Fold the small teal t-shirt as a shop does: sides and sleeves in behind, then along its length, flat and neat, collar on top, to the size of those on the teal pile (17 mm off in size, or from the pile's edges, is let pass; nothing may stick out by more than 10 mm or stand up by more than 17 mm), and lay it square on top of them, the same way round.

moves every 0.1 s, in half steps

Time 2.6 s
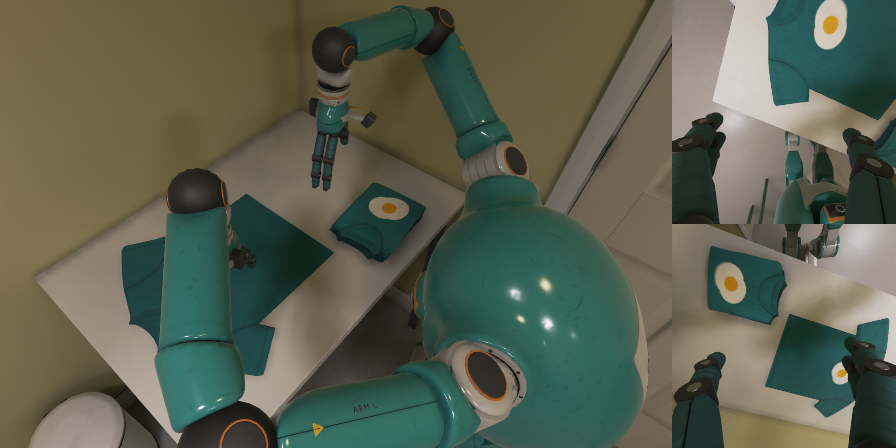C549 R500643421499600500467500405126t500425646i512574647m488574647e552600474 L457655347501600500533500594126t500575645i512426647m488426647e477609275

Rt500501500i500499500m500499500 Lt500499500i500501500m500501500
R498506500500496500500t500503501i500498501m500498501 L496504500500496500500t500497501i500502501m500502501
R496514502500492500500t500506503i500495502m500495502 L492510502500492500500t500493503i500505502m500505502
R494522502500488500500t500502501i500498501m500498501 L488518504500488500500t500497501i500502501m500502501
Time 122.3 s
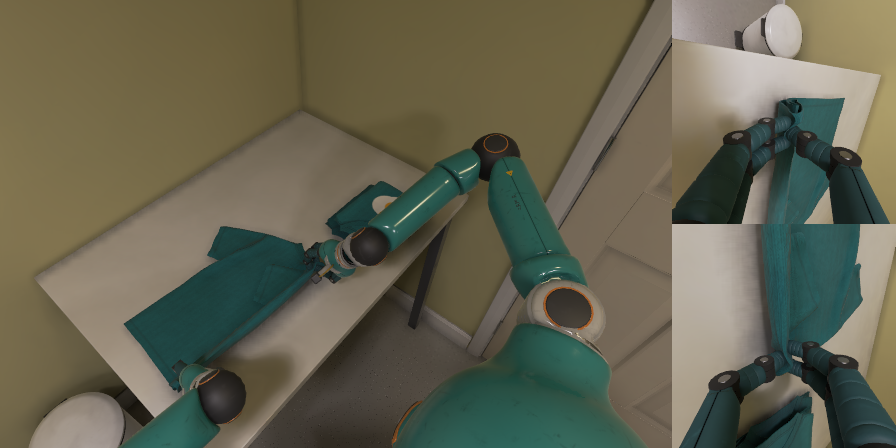C549 R490703396454580538438440551000t500495642i512508645m488507645e578632410 L433704328454580538439440551000t500510645i512500647m488501646e425631244

R510522494502500502500 L510522494502500502500
R508522492502500504500 L510522492502500502500
R510520492502500504500 L510520490504500504500
R510518492504500504500 L510518492504500504500
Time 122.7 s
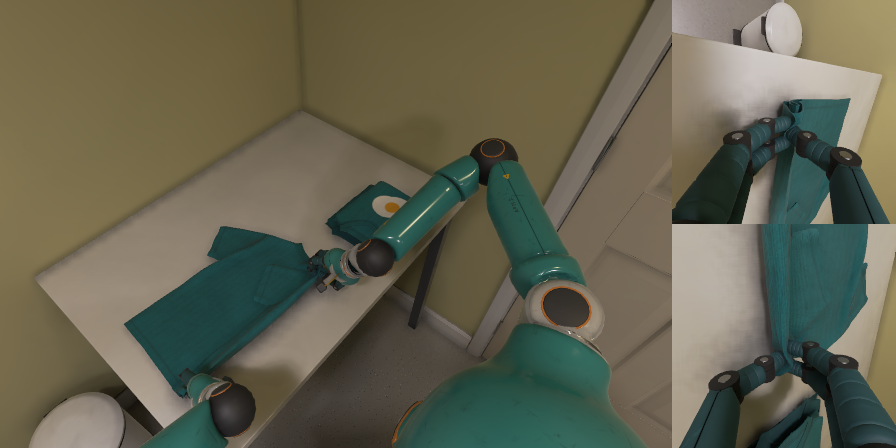C549 R492707394452578540440437550000t500495642i512508645m488507645e579636411 L436709326452578540440437550000t500510645i512500647m488501646e425635244

R510518490504500504500 L510518492504500504500
R510516492502500504500 L510516492
R510512494502500504500 L508512492502500502500
R508510494 L506508494502500504500
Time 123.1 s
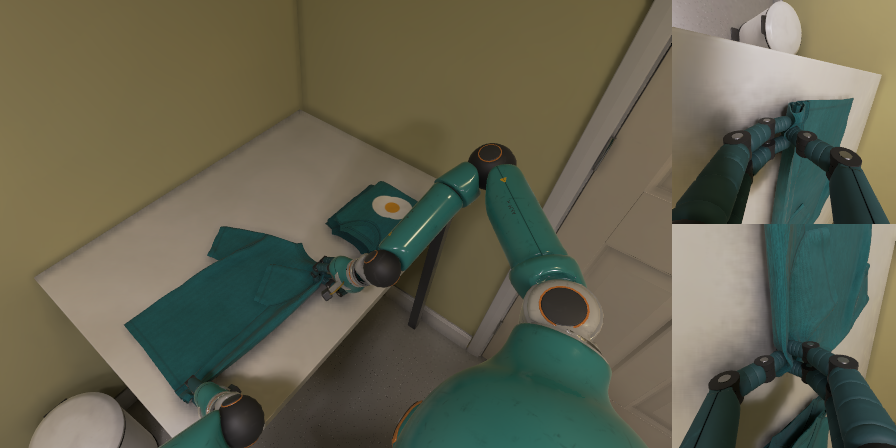C549 R494710393450576541442435549000t500495642i512508645m488507645e579639411 L437712324450576542441435549000t500510645i512500647m488501646e424638245

L504506498
R502502500
hold
hold
R502498498 L502498498i500519489
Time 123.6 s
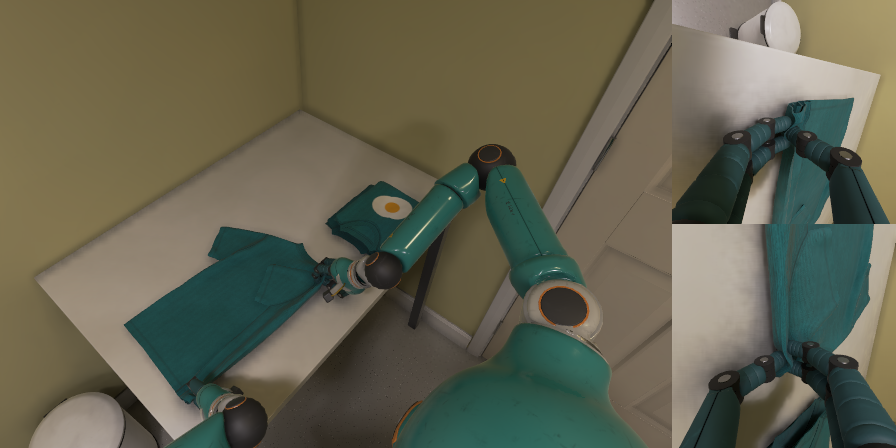C549 R494711392449576541442435548000t500495642i512508645m488507645e579640412 L438712324449575542442434548000t500510645i512500647m488501646e424639246

R504496496t500513493i500488494m500488494 L504496496t500480490i500515491m500513492
R506494496t500498500i500501499m500502499 L506494494t500495497i500498497m500497498
R508494496t500485503i500512501m500512501 L506494494t500510500i500483499m500483500
R506496496t500482503i500514501m500515502 L506496496t500514501i500478500m500481500
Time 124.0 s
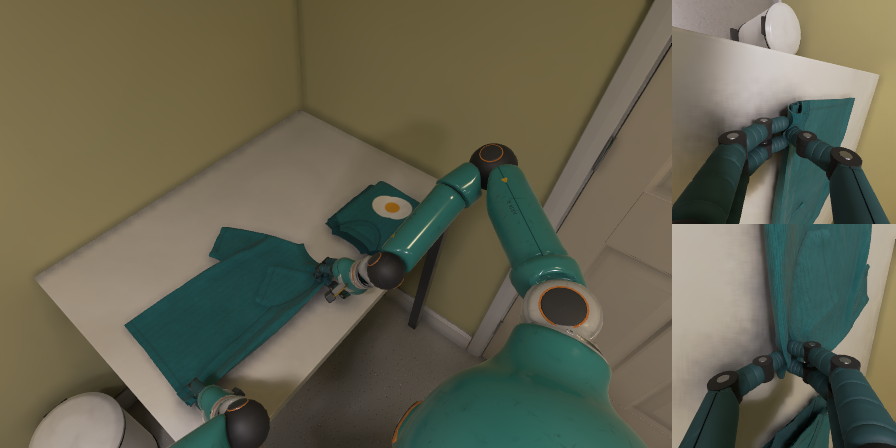C549 R496710391449576541442435548003t500491643i512511645m488510645e580639412 L439711323449575542442434548000t500510644i512495645m488496645e424638245

R504498496t500483503i500513502m500514502 L504498496t500516502i500478501m500478501e500494500
R508500492500500498500t500492501i500506501m500507501e498494498 L508498494498500498500t500508501i500489501m500488501e498492504
R512498490498500496500t500497500m500502500e498488498 L514498490498500496500t500502500i500497500e500486504
R514496486494500494500e500494500 L518496490496502492500t500499500i500501500m500500501e506456514
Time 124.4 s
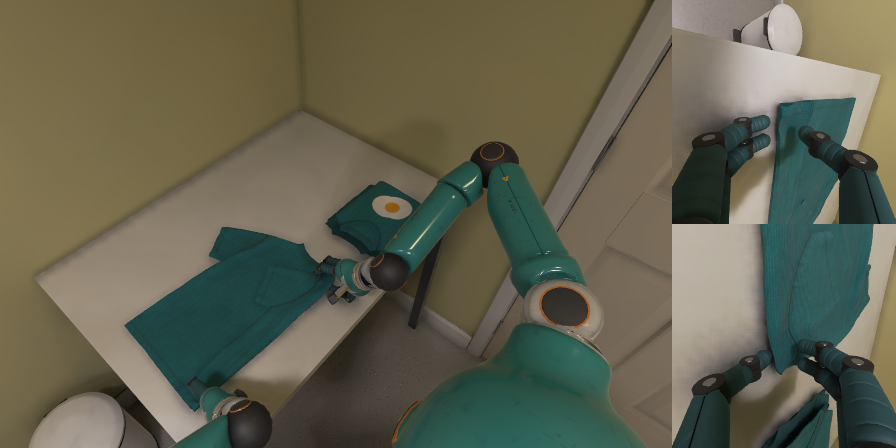C549 R497709390450576541441435548027t500478645i512522647m488522647e580638411 L440711322450576541442435549030t500524646i512477646m488477646e425636245

R516490486492500490500t500497501m500501500e506484498 L516490488492500490500t500499500i500500501m500499500e514428520
R514480490490500486500e506470496 L512478488488498486500t500501500i500499500e516430506
R510470494486500484500t500498500i500502500m500502500 L508472490484500482500t500502500i500498500m500498500
R502462498484500480500 L502464496484500480500
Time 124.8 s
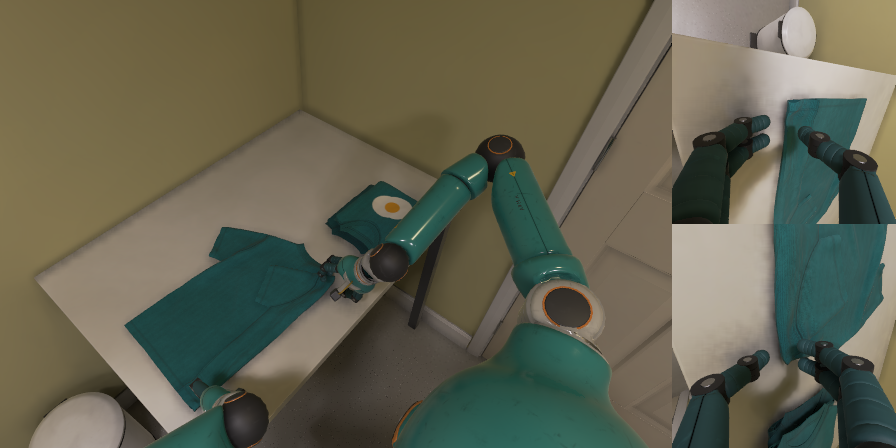C549 R500705387458584535435445553031t500475646i512523647m488523647e582632411 L444707319458584535435446554031t500524646i512477646m488477646e427623246

R494456506484500478500t500498500i500503500m500503500 L494456504482500480500t500503500i500497500m500497500
R484452514482500478500t500498500 L486452512480500478500m500498500
R476450520480500476500t500498500i500503500m500503500 L478450518480500476500t500503500i500497500m500498500
R470452524478500474500t500498500 L470452524480500474500
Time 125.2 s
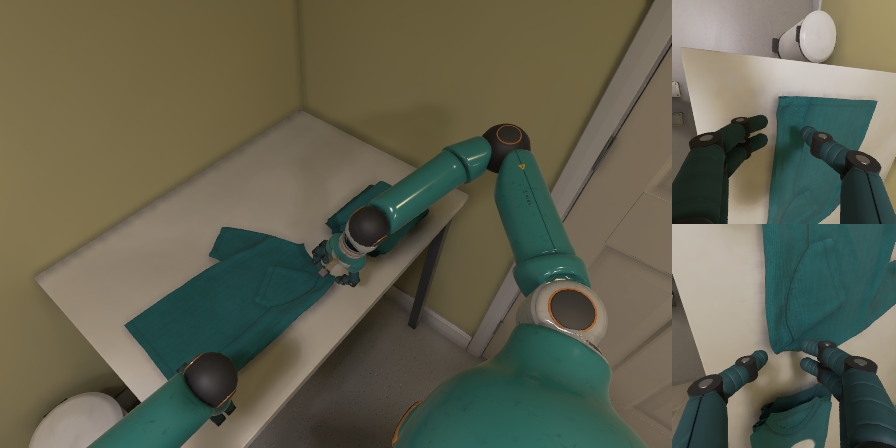C549 R499697389471592524429462559035t500473646i512525647m488526647e580625409 L442698320471593524429462559036t500527646i512474647m488474647e430616243

R464458526478500474500t500498500i500502500m500502500 L464460528478500474500t500502500i500498500m500498500
R462468530480500476500 L464468530480500474500e504488540
R464476530480500476500 L466476530480500476500e502494546
R470482526482500478500 L470482524482500478500e500502546
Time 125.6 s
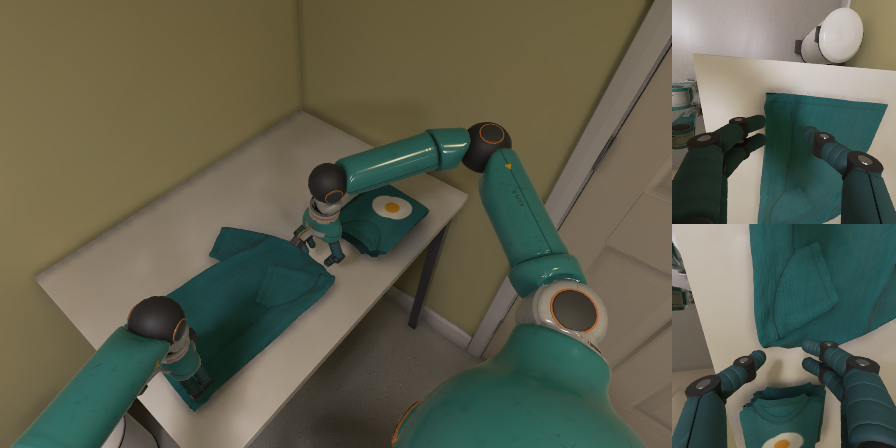C549 R490688396492599506423489563039t500471646i512527647m488528647e569624407 L434689327491599507423489563040t500529646i512472647m488472647e430614250

R476488520486500482500 L478488518486500482500e500504538
R486494510 L488494510492500490500e500504524
Le500502508
L500500500
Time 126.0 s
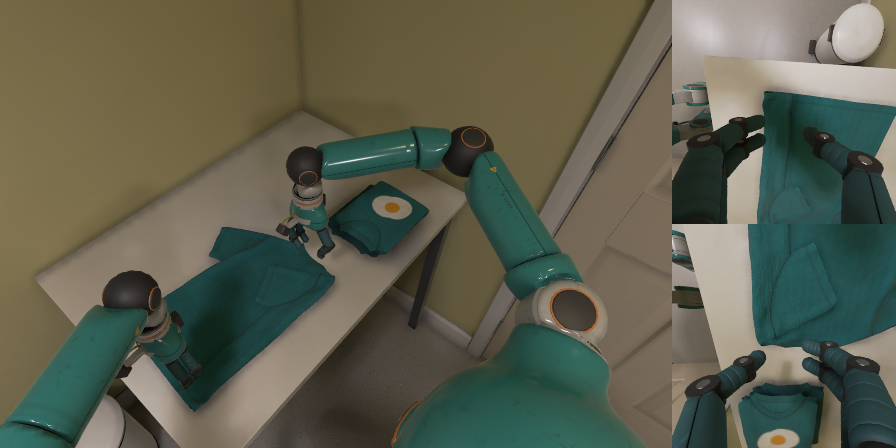C549 R487686398500600500423500564040t500471646i512527647m488528647e562625405 L431688330500600500423500564040t500529646i512472647m488472647e430615256

R500500500500500500500
hold
hold
B501500500
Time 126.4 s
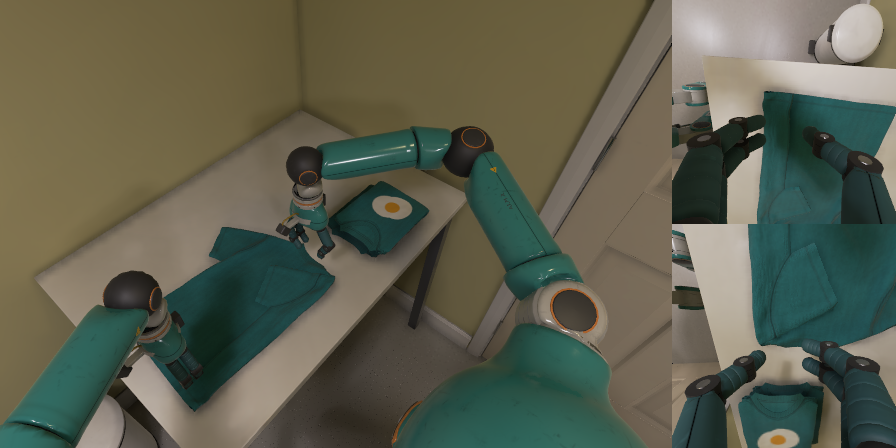C549 R487686398500600500423500564040t500471646i512527647m488528647e562625405 L431688330500600500423500564040t500529646i512472647m488472647e431615256

B508498503
B521494507
B535490512
B547486515
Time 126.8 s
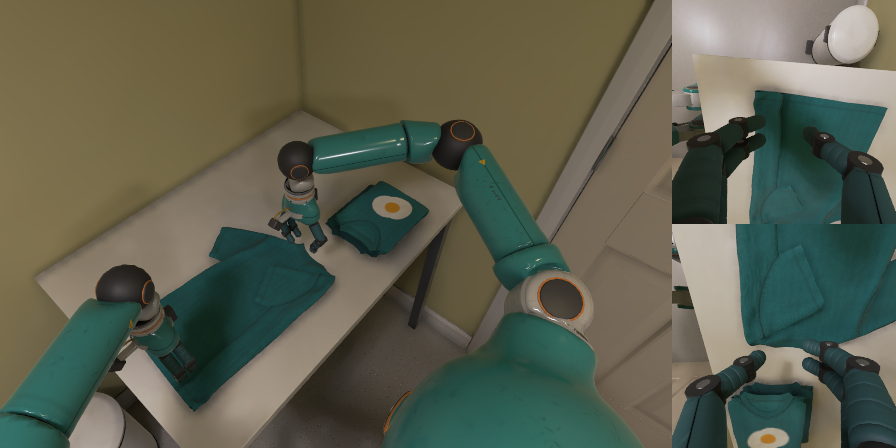C549 R481686403500600500422499562040t500471646i512527647m488528647e556625413 L426687334500600501422499562040t500529646i512472647m488472647e427615260

B554485517
B554485518
B550486517
B541488514
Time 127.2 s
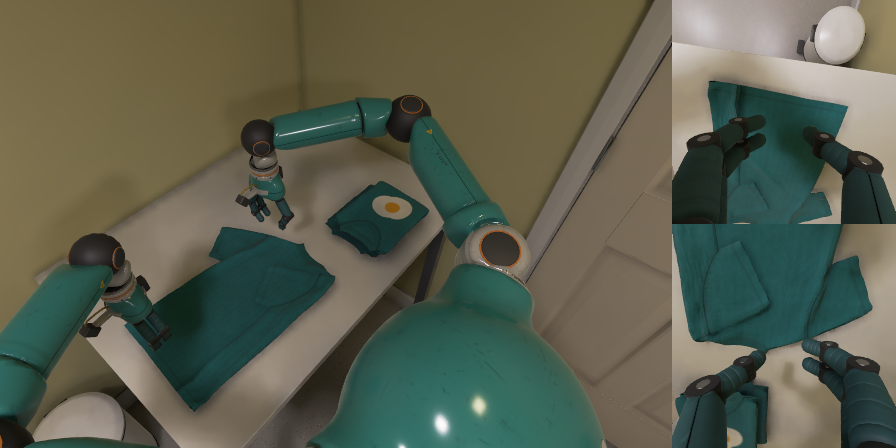C549 R461687421500600500418500558040t500471646i512527647m488528647e536625433 L410688349500600500418500558040t500529646i512472647m488472647e415615274

B530492510
B515496506
hold
hold
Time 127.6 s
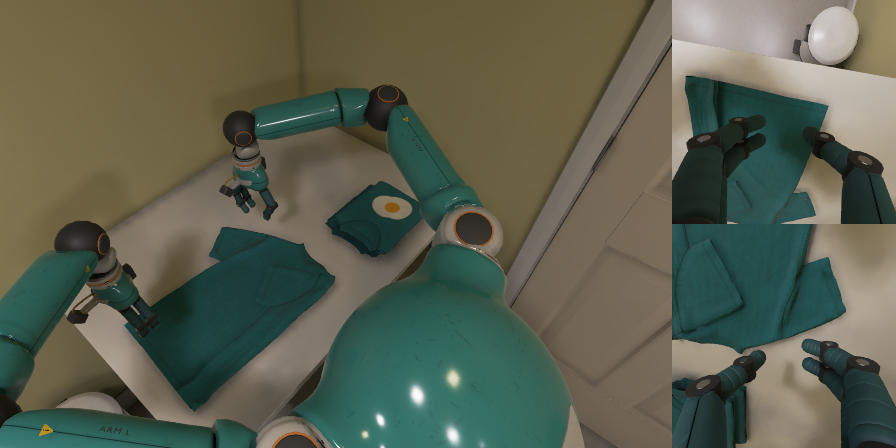C549 R454687426500600500417500556040t500471646i512527647m488528647e528625440 L404688353500600500417500556040t500529646i512472647m488472647e411615279

hold
hold
hold
hold
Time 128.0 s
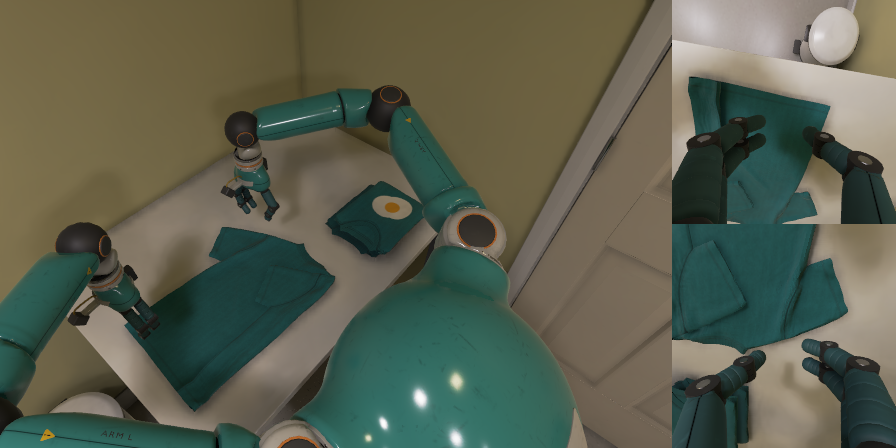C549 R454686426500600500417500556040t500471646i512527647m488528647e529625440 L405688352500600500417500556040t500529646i512472647m488472647e411615279

R502498500
hold
hold
R498502500 Lt500499500
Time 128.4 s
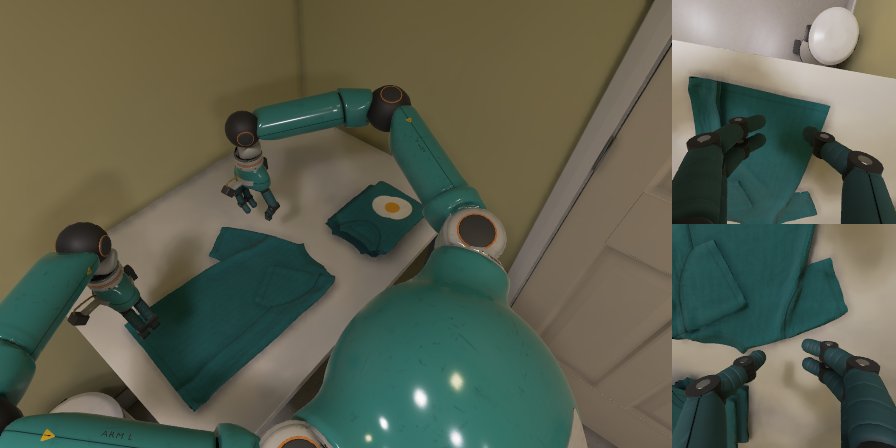C549 R455686426500600500417500556040t500471646i512527647m488528647e529625440 L405688352500600500417500556040t500529646i512472647m488472647e411615279

R490506502 L496506504
R480512504500502500500t500501500i500499500m500499500 L490512510500502500500m500501500
R470516506500504500500 L486516514500504500500t500496499i500503499m500504499
R466518508500504500500 L484518516500504500500t500499500i500501500m500501500
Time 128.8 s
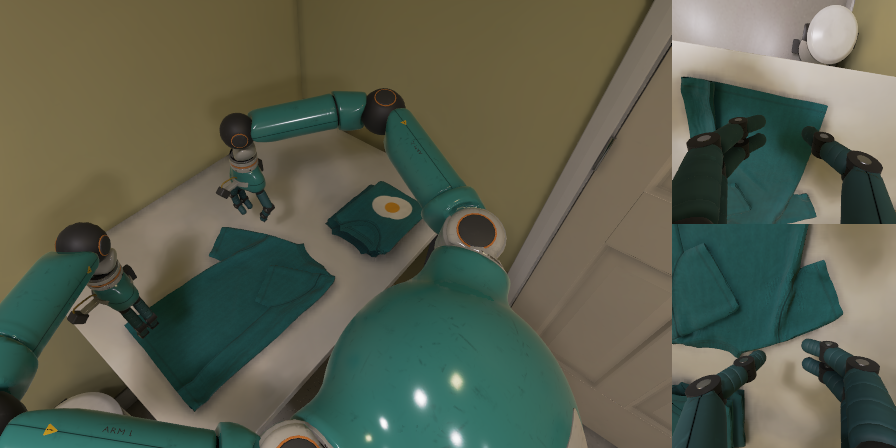C549 R451688427500600500418500557039t500472646i512527647m488527647e525626439 L403690354500600500418500557038t500528645i512472646m488473647e411616281

R464522506500504500500t500504499i500496499m500497499 L482520516500504500500t500496499i500503499m500503499
R460524508500504500500t500502500i500498500m500497500 L480522518500504500500t500499500i500502500m500501500
R458524508500504500500t500504499i500497499m500497499 L480524520500504500500t500497500m500502500
R456524508502504500500t500501500i500499500m500498500 L480524520500504500500t500499501i500502501
